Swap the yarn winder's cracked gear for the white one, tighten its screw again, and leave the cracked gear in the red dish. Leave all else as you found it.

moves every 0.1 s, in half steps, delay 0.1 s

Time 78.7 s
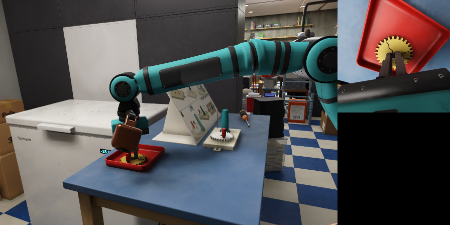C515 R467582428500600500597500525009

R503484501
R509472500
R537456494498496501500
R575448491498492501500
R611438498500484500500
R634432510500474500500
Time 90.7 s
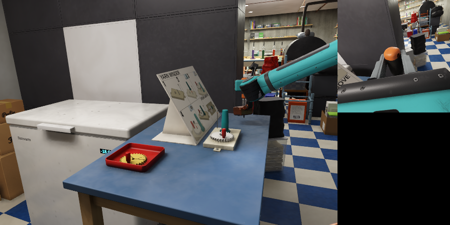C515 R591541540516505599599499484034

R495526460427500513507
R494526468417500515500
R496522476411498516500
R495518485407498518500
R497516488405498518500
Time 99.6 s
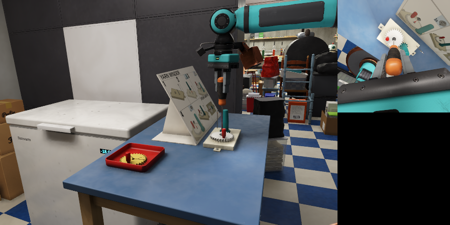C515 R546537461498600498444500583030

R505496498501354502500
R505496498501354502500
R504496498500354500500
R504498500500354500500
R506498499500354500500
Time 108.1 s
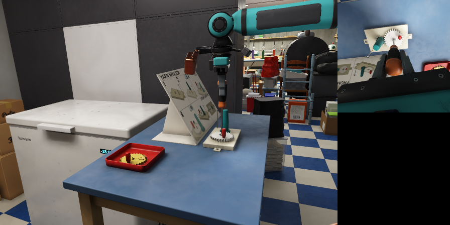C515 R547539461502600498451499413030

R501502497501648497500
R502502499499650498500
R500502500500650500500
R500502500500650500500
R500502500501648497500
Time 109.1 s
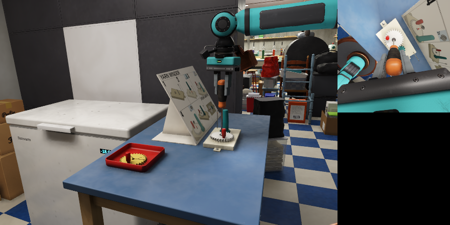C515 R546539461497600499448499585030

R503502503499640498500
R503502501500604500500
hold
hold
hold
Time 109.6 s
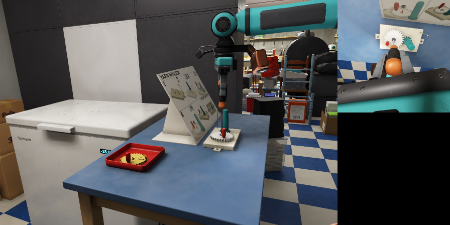C515 R546539461497600501510499599029

hold
hold
R502490499500456500500
R502482499500410500500
R504480498500372500500
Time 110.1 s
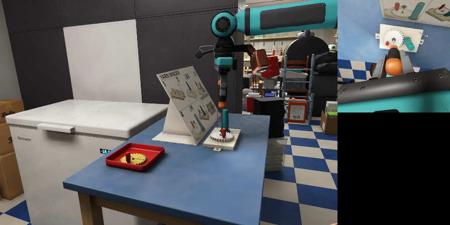C515 R546539461497600500500500600029

R504486498500360500500
R505492498500356500500
R504496498500354500500
R505496498500354500500
R505496498501354502500
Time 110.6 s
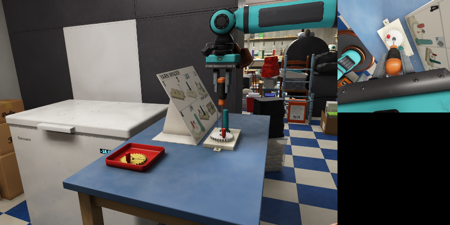C515 R546537460499600497416500554029

R506496499501354502500
R504496500501354502500
R504496500498354501500
R504498500498354501500
R504498500498354501500
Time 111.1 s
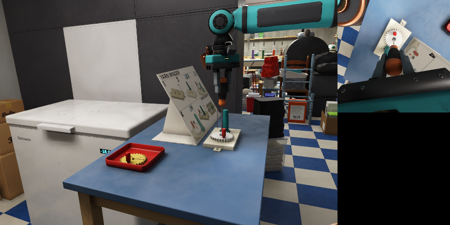C515 R547537460501600497411500455029

R505496502499354503500
R505496502501354502500
R503496503500354500500
R503498501500354500500
R503498501498354501500
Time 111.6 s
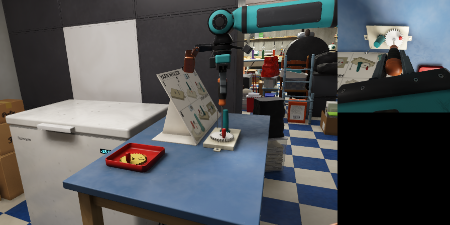C515 R547537461503600500493500400029

R503498501498354501500
R503496503498354501500
R501498502500352500500
R501502502500352500500
R500510500500354500500
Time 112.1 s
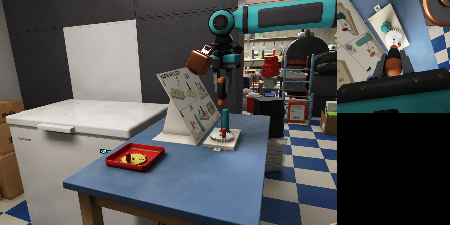C515 R547537461502600502583500444029

R500514500499370498500
R502512499499446498500
R504506500499536498500
R506502499499604498500
R506502499499636498500
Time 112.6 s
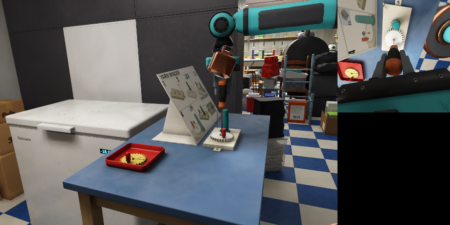C515 R547539461501600502599499485029

R506502499502644499500
R505502498502648499500
R505502498502648499500
R504502498501648497500
R504502498501648497500
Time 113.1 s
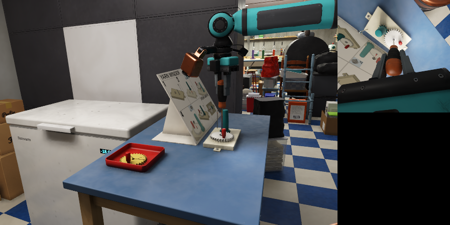C515 R547539461502600500531499405029

R504502498501648497500
R503502497501650497500
R503502497502650499500
R503502497502648499500
R502502499501648497500
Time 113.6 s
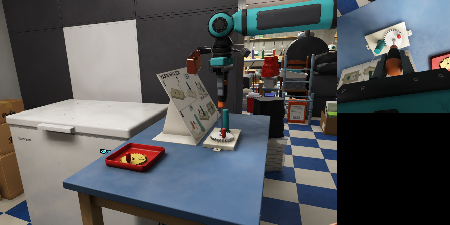C515 R547539460502600498442499419029

R502502499499648498500
R500502500499650498500
R500502500501650497500
R500502500501648497500
R501502502501648497500
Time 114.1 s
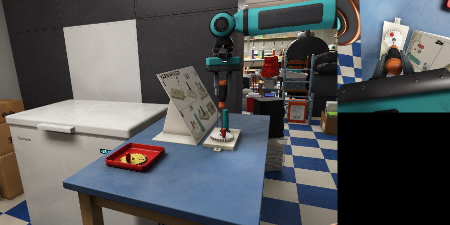C515 R547540460499600497400499509029

R501502502501648497500
R503502501499650498500
R503502501499648498500
R503502503499646498500
R503502503499640498500
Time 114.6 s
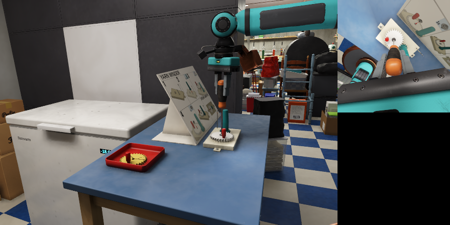C515 R546540461497600499457499590029

R503502501499604498500
R503502501
hold
hold
hold
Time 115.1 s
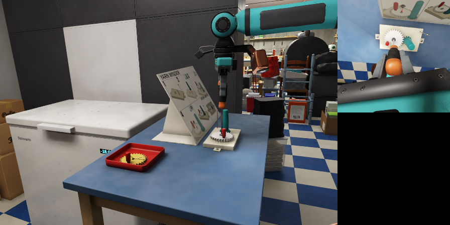C515 R546540461497600501510500599029

hold
hold
R502492499500456500500
R504482498500410500500
R504480498500372500500
R504484498500360500500
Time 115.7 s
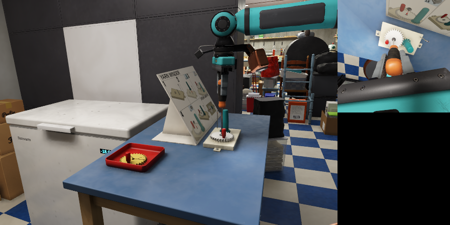C515 R546538461497600499473500596029

R504492498500356500500
R504496498500354500500
R505496498501354502500
R505496498501354502500
R505496498501354502500
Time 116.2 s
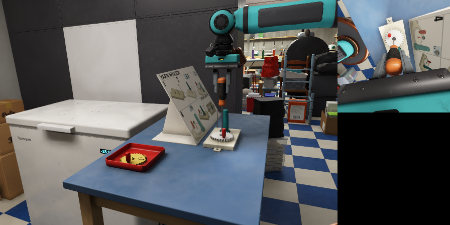C515 R547537460499600497403500526029

R504496500500354500500
R504498500498354501500
R504498500498354501500
R505498502498354501500
R505496502498354501500
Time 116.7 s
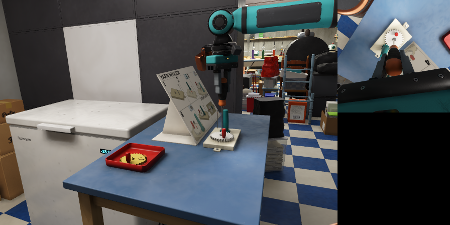C515 R547538460502600497429500430029

R503496503498354501500
R503496501499354503500
R503498501499354503500
R503498501499354503500
R503496501500354500500
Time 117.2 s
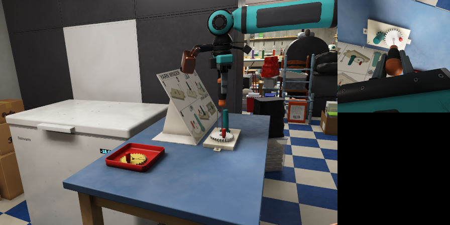C515 R547538461503600500514499401029

R501496502500354500500
R501500502500354500500
R501504502500354500500
R503510501499354498500
R503514501499368498500
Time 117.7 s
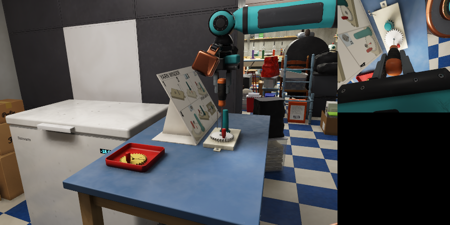C515 R547538461501600503596500472029

R502512499499442498500
R504506500500528500500
R504502500499596498500
R504502500499626498500
R504502500501636497500
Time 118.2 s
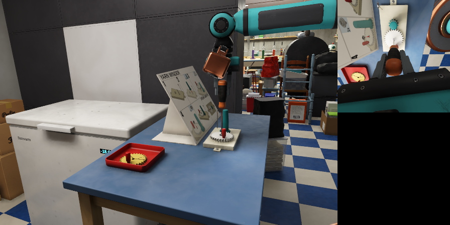C515 R547540461502600501593499462029

R505502498502638499500
R505502498502638499500
R505502498502638499500
R504502498501638497500
R504502498501638497500
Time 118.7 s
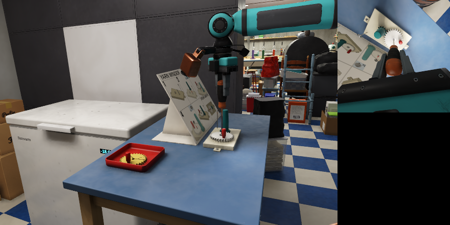C515 R547540461502600499522499402029

R504502498501638497500
R503502497502638499500
R503502497502640499500
R501502497499640498500
R502502499499640498500
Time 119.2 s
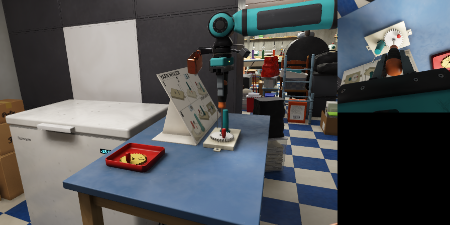C515 R547540460501600498439499421029

R502502499499638498500
R502502499499638498500
R502502499499638498500
R500502500499638498500
R500502500499638498500
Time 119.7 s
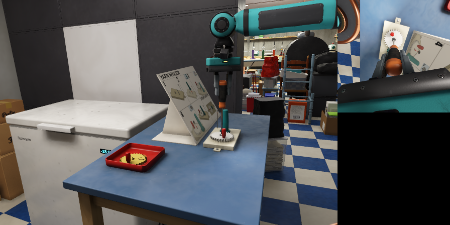C515 R547540460498600497401499515029

R500502500499638498500
R500502500499640498500
R501502502499640498500
R501502502499634498500
R501502502500598500500
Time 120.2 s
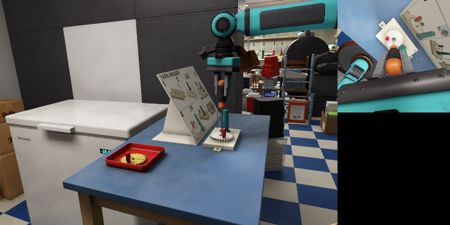C515 R546540461497600499454500589029

hold
R501502502500524500500
hold
hold
hold
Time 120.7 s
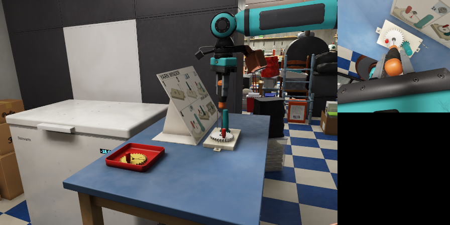C515 R546540461498600500474500597029

R502498499500494500500
R502494499500480500500
R503486501500480500500
R507476501501482502500
R523466507499466503500
R540464515495440504500
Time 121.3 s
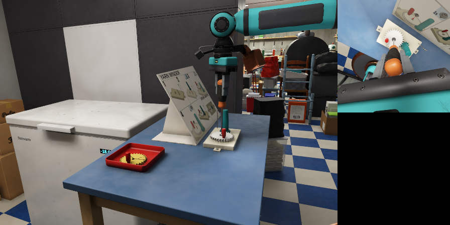C515 R546539461498600499465500594029

R550472528494412505500
R554482537492394506500
R553490544493386508500
R552496547493382510500
R550500548495380513500
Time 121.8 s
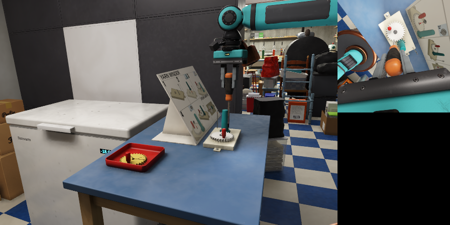C515 R556534467496600492414501551029

R548502549494380516500
R549504550493380519500
R547506551493382519500
R547508551494382520500
R545508552495382524500
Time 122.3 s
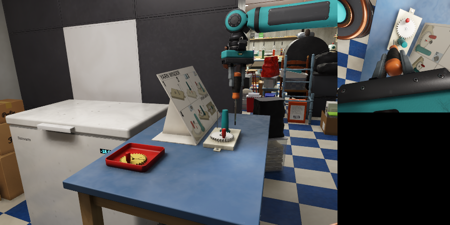C515 R565535478496598483405491470029

R545510552494382527500
R543510553493382529500
R543512553493382529500
R542512555494382531500
R542512554496382535500
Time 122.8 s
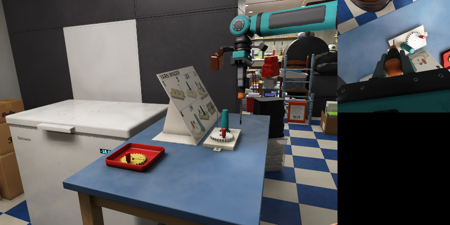C515 R574538489495597475462474411029

R542512554495384537500
R542514555494384540500
R541516556494384540500
R540518559495384542500
R537520558495384544500
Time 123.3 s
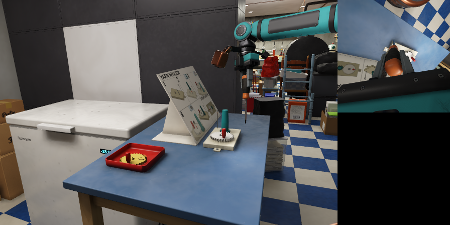C515 R582541500493594466546473416029

R535524559495386548500
R532528560495390548500
R522538554496410539500
R510546542497436528500
R502538523500464515500
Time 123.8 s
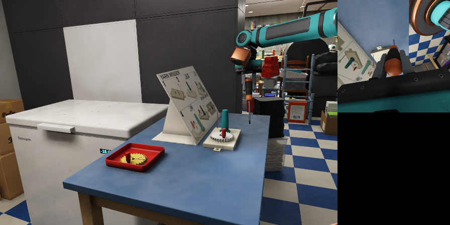C515 R588547512493590458596495473029

hold
hold
hold
hold
R502498499498498501500
hold
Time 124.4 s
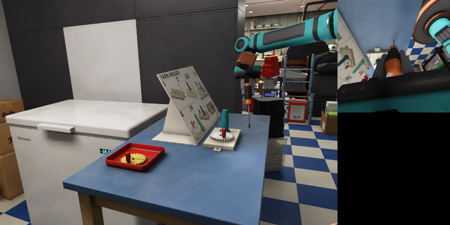C515 R588551514493590457599500483029

R505508515506498499507
R509526544521500497500
R512548571535500495500
R515568587545500493500
R515586592551500492500
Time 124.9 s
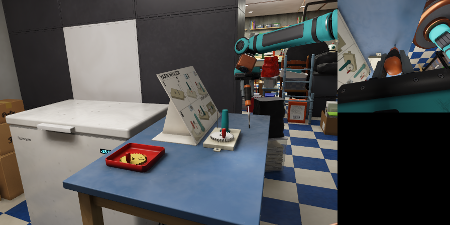C515 R589555520494593464599500484029

R514600586551500492500
R513608573545500493500
R510612557537500494500
R508598538524500496500
R505574522514498498500
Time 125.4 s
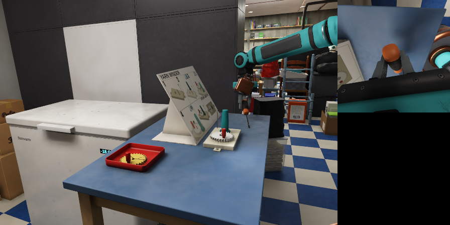C515 R591575537499600494599500484029

R505546511
hold
hold
hold
R499500498502500499523
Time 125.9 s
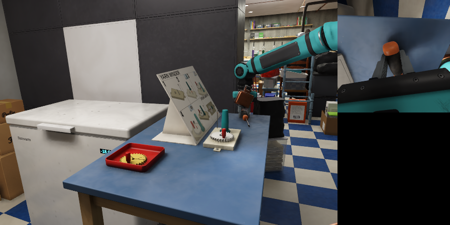C515 R592585540500600500599500484029

hold
hold
R502498499
R502492499
R502468499
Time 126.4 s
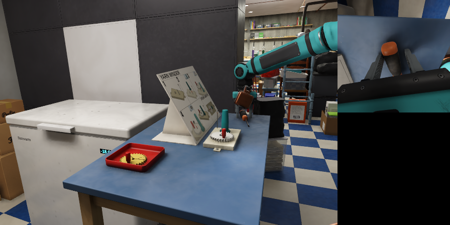C515 R592586540500600500599500484052

R501438497
R507406490
R513386481
R521376469
R527376462
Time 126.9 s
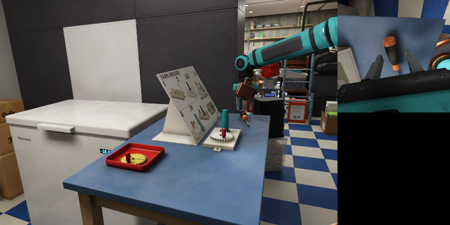C515 R593573539500600500599500484052

R527388462
R524404465
R515436476
hold
hold
